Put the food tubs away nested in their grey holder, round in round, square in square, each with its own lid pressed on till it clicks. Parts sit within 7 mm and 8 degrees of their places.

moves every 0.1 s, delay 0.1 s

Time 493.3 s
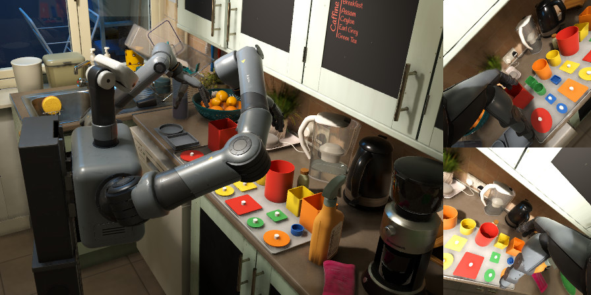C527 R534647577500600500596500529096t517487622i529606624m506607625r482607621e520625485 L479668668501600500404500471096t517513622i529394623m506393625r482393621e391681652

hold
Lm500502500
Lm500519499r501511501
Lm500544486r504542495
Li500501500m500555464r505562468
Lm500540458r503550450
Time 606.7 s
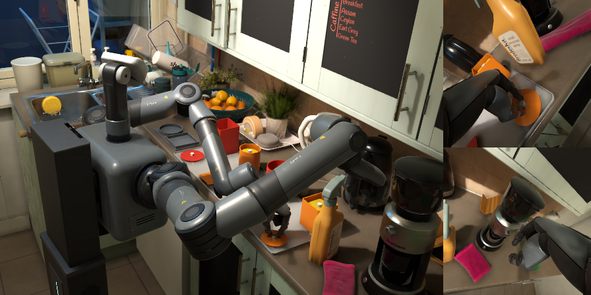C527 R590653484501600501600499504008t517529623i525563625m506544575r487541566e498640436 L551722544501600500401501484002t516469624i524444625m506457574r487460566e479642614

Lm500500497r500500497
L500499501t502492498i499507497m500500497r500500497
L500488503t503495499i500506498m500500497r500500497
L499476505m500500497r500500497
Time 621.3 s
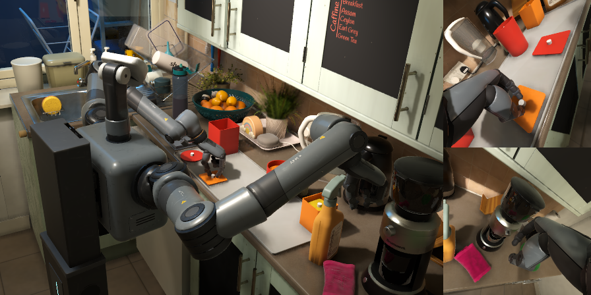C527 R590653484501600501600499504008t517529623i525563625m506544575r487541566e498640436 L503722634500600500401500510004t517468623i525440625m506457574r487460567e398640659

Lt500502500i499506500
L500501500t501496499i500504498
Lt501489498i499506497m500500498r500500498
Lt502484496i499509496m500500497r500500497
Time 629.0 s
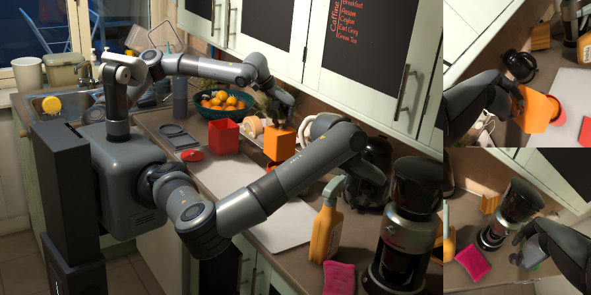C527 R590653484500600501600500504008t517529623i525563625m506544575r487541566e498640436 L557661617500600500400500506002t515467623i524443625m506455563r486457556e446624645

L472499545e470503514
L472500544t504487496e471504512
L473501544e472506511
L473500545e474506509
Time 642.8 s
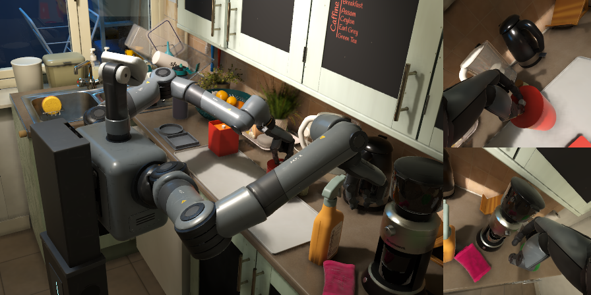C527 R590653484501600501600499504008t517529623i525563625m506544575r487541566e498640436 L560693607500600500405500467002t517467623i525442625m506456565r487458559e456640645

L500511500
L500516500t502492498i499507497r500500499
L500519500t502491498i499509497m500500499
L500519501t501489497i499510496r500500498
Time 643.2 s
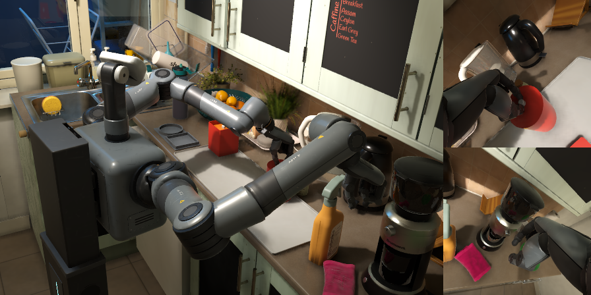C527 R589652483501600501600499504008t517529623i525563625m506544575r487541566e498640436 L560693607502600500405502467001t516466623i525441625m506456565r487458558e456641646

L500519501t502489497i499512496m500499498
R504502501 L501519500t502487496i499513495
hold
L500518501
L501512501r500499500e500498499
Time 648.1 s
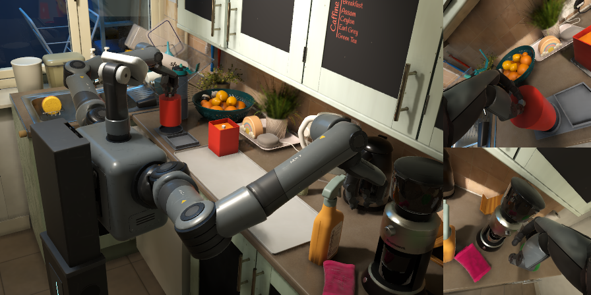C527 R590653484501600501600499504008t517529623i525563625m506544575r487541566e498640436 L453683738500600500422500437001t515465623i524442624m506455563r486457557e379638652

hold
L500499500
hold
hold
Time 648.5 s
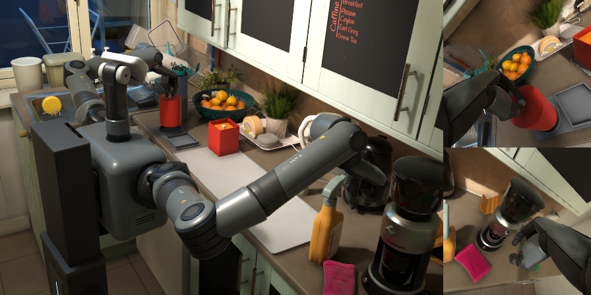C527 R590653484501600501600499504008t517529623i525563625m506544575r487541566e498640436 L453683738500600500422500437001t515465623i524442624m506455563r486457557e379638652

hold
hold
hold
L501499499
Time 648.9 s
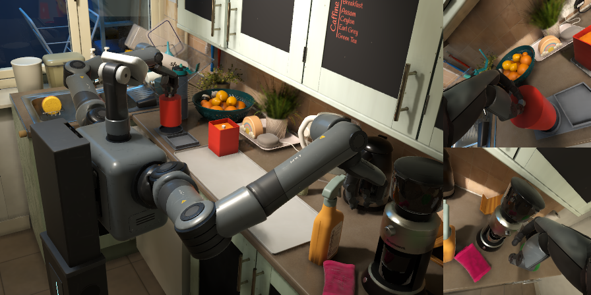C527 R590653484501600501600499504008t517529623i525563625m506544575r487541566e498640436 L453683738500600500422500437001t515465623i524442624m506455563r486457557e379638652

hold
hold
L500498499
hold
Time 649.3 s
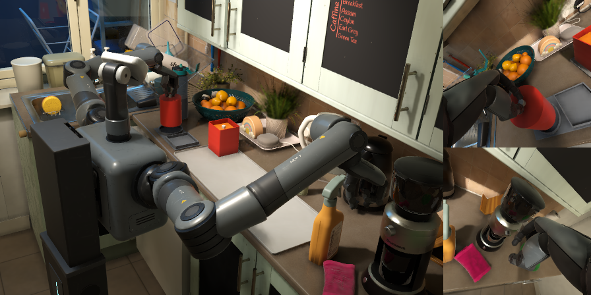C527 R590653484501600501600499504008t517529623i525563625m506544575r487541566e498640436 L453683738500600500422500437001t515465623i524442624m506455563r486457557e379638652

hold
hold
hold
hold
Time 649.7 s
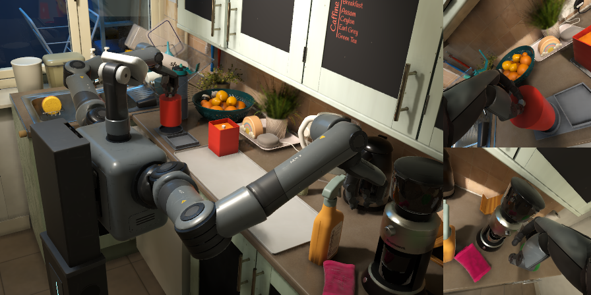C527 R590653484501600501600499504008t517529623i525563625m506544575r487541566e498640436 L453683738500600500422500437001t515465623i524442624m506455563r486457557e379638652

hold
hold
hold
hold
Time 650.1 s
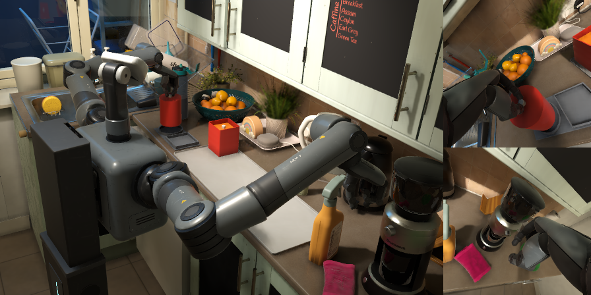C527 R590653484501600501600499504008t517529623i525563625m506544575r487541566e498640436 L453683738500600500422500437001t515465623i524442624m506455563r486457557e379638652

hold
hold
hold
hold
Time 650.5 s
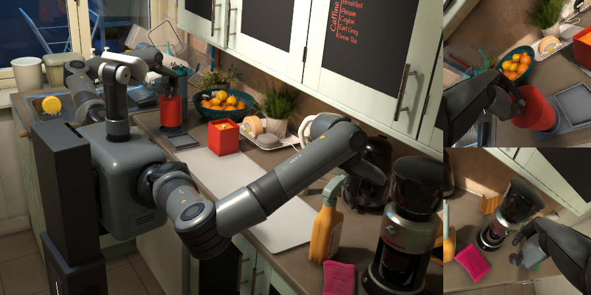C527 R590653484501600501600499504008t517529623i525563625m506544575r487541566e498640436 L453683738500600500422500437001t515465623i524442624m506455563r486457557e379638652

L499501499
L499503499
L499505499
L500505499
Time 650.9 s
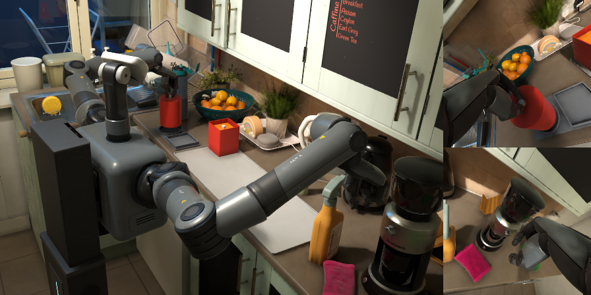C527 R590653484501600501600499504008t517529623i525563625m506544575r487541566e498640436 L453685737500600500422500437001t515465623i524442624m506455563r486457557e379638652

L500506499
L499507499
L499508499
L499508500
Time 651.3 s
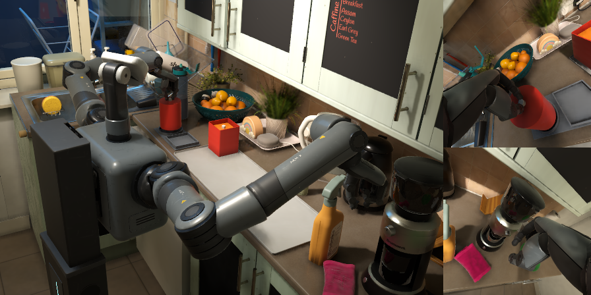C527 R590653484501600501600499504008t517529623i525563625m506544575r487541566e498640436 L453688737500600500422500437001t515465623i524442624m506455563r486457557e378638652

L500507500
L500505499
L500502499
hold
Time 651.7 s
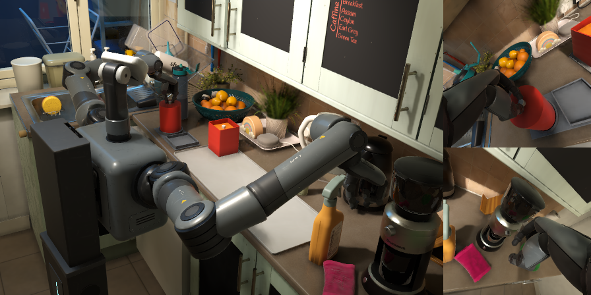C527 R590653484501600501600499504008t517529623i525563625m506544575r487541566e498640436 L453691737500600500422500437001t515465623i524442624m506455563r486457557e378638652

L500499500
hold
hold
hold
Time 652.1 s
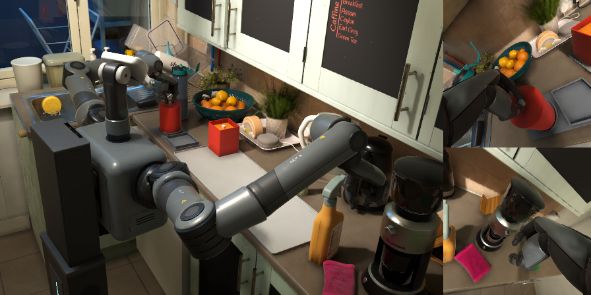C527 R590653484501600501600499504008t517529623i525563625m506544575r487541566e498640436 L453691737500600500422500437001t515465623i524442624m506455563r486457557e378638652

hold
hold
L500502500
L500504500
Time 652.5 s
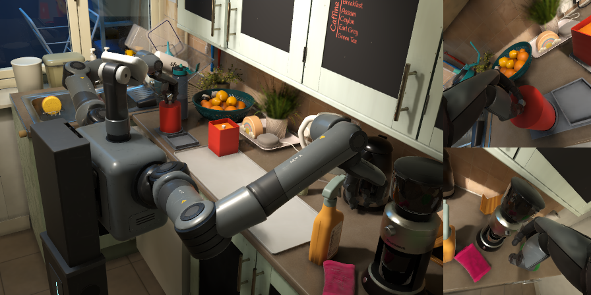C527 R590653484501600501600499504008t517529623i525563625m506544575r487541566e498640436 L453691737500600500422500437001t515465623i524442624m506455563r486457557e378638652

L500505500
L501504500
hold
hold
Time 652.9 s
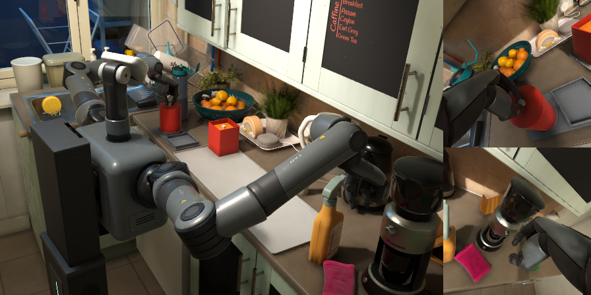C527 R590653484501600501600499504008t517529623i525563625m506544575r487541566e498640436 L453693737500600500422500437001t515465623i524442624m506455563r486457557e379639652

hold
Lt503490497i499509497
Lt501497499i500503499
L500499500t500501500i500499500
L500498500t500501500i500499500
L500493500t500502500i500499500
L500487499t500502500i500498500
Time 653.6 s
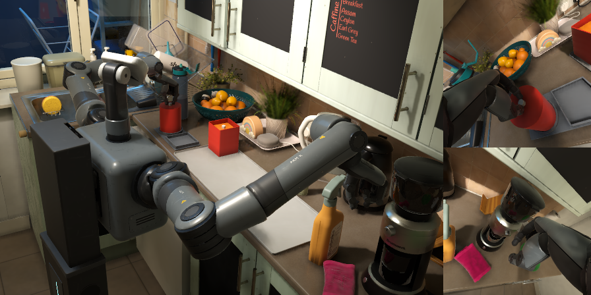C527 R590653484501600501600499504008t517529623i525563625m506544575r487541566e498640436 L453692737500600500422500437004t515467623i525440625m506455563r486457557e379639652

L502486497t500503500m500500501r500501501
L505488493t501503500i500498500m500501505r500501504
L510492487t502502500i500498500m500502507r500503507
L515497480m500501508r500502507
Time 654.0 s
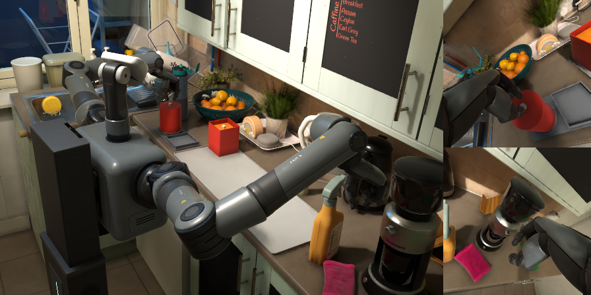C527 R590653484501600501600499504008t517529623i525563625m506544575r487541566e498640436 L455687734500600500422500437007t516470623i525437625m506456568r487459561e378638651

L521501472m500500506r500501505
L526503465499500499500r500500503
L530505460m500500502
L531506457r500500501
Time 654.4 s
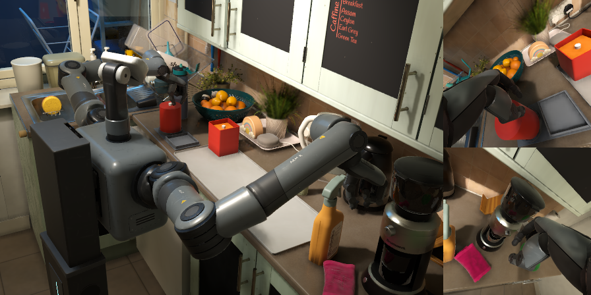C527 R590653484501600501600499504008t517529623i525563625m506544575r487541566e498640436 L466688719501600500422500437008t517471623i525437625m506456574r487460566e375637649

L531507456m500500501
L531508455
L531508455
L529508455
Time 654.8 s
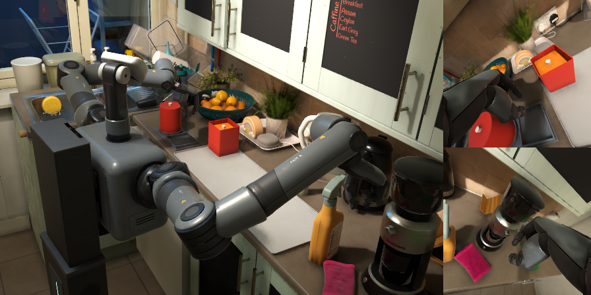C527 R590653484501600501600499504008t517529623i525563625m506544575r487541566e498640436 L479691700501600500422501437008t517471623i525437625m506456575r487460566e375637649

L529509454
L528509454
L528509454e516500509
L527509453
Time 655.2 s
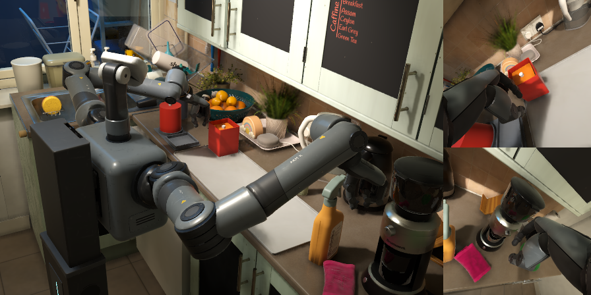C527 R590653484501600501600499504008t517529623i525563625m506544575r487541566e498640436 L491695679501600500423501437008t517471623i525437625m506456575r487460566e380638653

L526508453
L525509453499500501500
L525509453
L525509453
